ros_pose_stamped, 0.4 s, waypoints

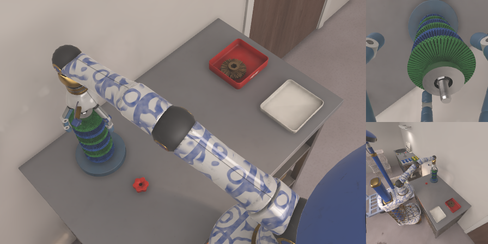R 679 118 244, 0 0 -100, 97 25 0, 123, tips 0 -69 147, 60 35 146, -60 35 147. Base. Camera -2 368 1232, 41 -36 -84, -70 -71 -3
pose: {position: {x: 0.6792, y: 0.1183, z: 0.2443}, orientation: {x: 0.614, y: 0.789, z: -0.001, w: 0.001}}
gripper: {position: 0.1227}
thumb: {thumb_x: 0.0000, thumb_y: -0.0690, thumb_z: 0.1467}
index: {index_x: 0.0602, index_y: 0.0350, index_z: 0.1464}
middle: {middle_x: -0.0601, middle_y: 0.0346, middle_z: 0.1466}
base: {forward: 0.0000, left: 0.0000, turn_left: 0.000}

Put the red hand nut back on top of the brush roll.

pose: {position: {x: 0.6794, y: 0.1184, z: 0.2520}, orientation: {x: 0.614, y: 0.789, z: -0.001, w: 0.001}}
gripper: {position: 0.1151}
thumb: {thumb_x: 0.0000, thumb_y: -0.0622, thumb_z: 0.1466}
index: {index_x: 0.0556, index_y: 0.0320, index_z: 0.1468}
middle: {middle_x: -0.0550, middle_y: 0.0321, middle_z: 0.1470}
base: {forward: 0.0000, left: 0.0001, turn_left: 0.000}
